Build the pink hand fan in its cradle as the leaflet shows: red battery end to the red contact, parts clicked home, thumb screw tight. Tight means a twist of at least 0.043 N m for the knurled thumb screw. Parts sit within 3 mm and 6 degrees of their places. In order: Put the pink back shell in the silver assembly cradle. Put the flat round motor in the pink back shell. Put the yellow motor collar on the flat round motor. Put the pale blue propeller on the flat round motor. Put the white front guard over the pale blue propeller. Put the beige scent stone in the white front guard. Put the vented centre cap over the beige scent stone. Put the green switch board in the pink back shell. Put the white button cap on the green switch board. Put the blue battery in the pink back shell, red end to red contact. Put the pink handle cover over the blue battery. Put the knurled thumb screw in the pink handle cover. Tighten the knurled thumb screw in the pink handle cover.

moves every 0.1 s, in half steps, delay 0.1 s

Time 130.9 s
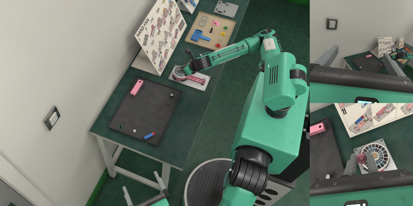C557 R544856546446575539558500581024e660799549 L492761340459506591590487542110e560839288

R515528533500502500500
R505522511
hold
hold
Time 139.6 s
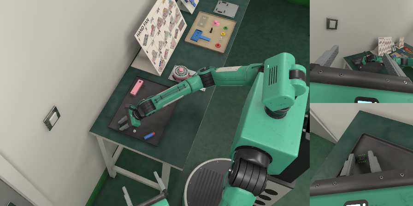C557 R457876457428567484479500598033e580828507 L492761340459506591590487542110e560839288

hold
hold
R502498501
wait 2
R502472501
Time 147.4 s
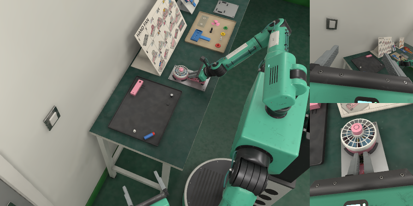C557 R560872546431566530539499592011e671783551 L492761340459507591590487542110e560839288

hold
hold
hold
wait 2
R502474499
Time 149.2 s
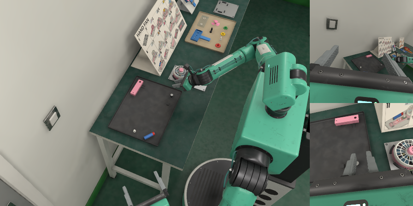C557 R533855514432567529539500592025e650812545 L492761340459507591590487542110e560839288

R431496419
R431498419
R431498419498498501500
R431498419
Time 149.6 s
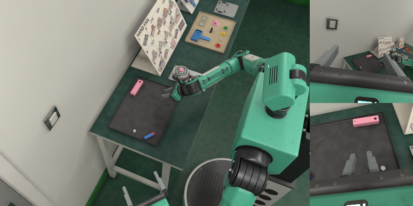C557 R517855496433568529539499592028e630827534 L492761340459507591590487542110e560839288

R433498418500500500503
R431498419500500500500
R431496419e411526430
R431496419499498498500e415520427
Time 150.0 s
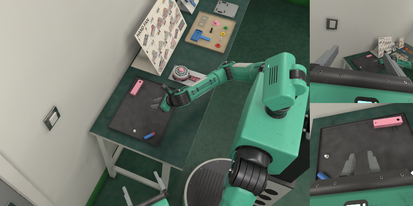C557 R502855479433569528538500592031e610835521 L492761340459507591590487542110e560839288

R433498418
R432498421
R435504424
R446522436498500501503
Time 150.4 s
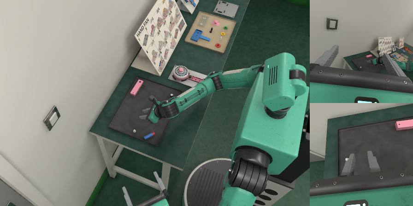C557 R487855461434570527538499593031e592838505 L492761340459506591590487542110e560839288

R460544451
R478552473
R493546489
R502528499
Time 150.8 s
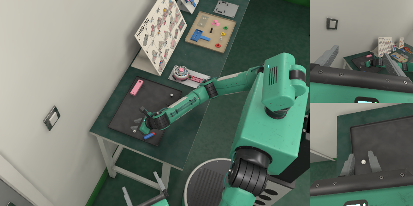C557 R477863450434570527538500593034e585839494 L492761340459506591590487542110e560839288

hold
hold
hold
hold
hold
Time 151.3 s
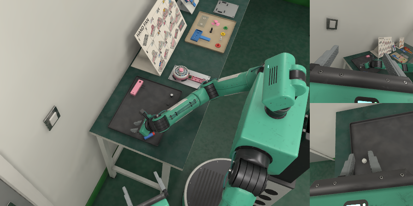C557 R477867450434570527538500593034e585839494 L492761340459506591590487542110e560839288

R503498503
R503498505
hold
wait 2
R502520499
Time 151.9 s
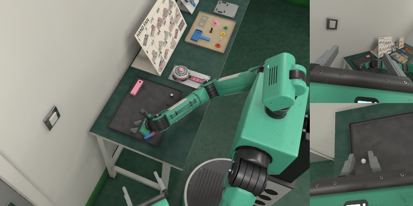C557 R477867451434570527538500593034e586839494 L492761340459506591590487542110e560839288

R502540501500498500500
R502544501
R502534501
R502522499
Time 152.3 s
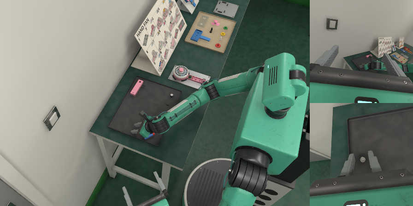C557 R477873451434570527537500593034e587841494 L492761340459506591590487542110e560839288

R502510499
hold
hold
R502498501500500500476
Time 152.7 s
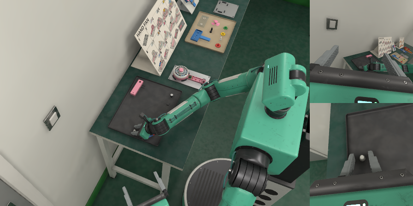C557 R477877451434570526537500593034e587841493 L492761340459506591590487542110e560839288

hold
hold
R502498501500500500497
hold
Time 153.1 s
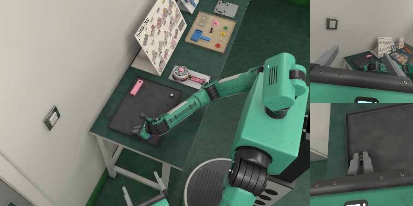C557 R477877451434570527537500593011e587841493 L492761340459506591590487542110e560839288

hold
hold
hold
R502472501
R504442501
